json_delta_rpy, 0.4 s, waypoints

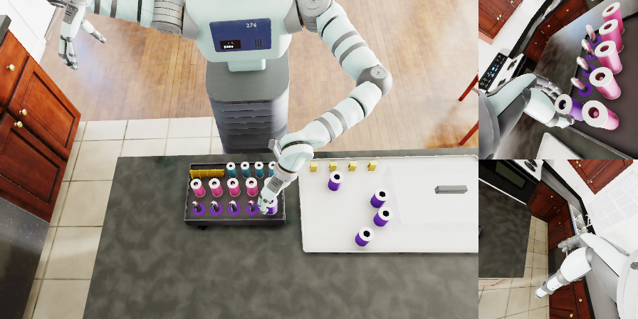R 328 -357 465, 0 0 -100, 83 -56 0, 81, tips 13 -10 103, 18 89 104, 3 90 105. L 584 75 111, 0 0 -100, -78 63 0, 46, tips 12 -10 105, 18 -69 105, 3 -69 105. Base. Camera 952 82 1046, -47 -9 -88, -2 100 -10

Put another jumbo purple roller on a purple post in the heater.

{"right": {"position": {"x": -0.3, "y": -0.4, "z": 0.0}}, "left": {"position": {"x": -22.2, "y": 50.4, "z": 29.6}, "rotation": {"roll": 0.2, "pitch": 0.3, "yaw": -0.4}, "grip": 0.60, "thumb": {"thumb_x": 1.0, "thumb_y": 1.0, "thumb_z": 0.0}, "index": {"index_x": 0.0, "index_y": -0.2, "index_z": 0.0}, "middle": {"middle_x": 0.0, "middle_y": -0.1, "middle_z": 0.0}}, "base": {"forward": 0.0, "left": -0.1, "turn_left": 0.0}}
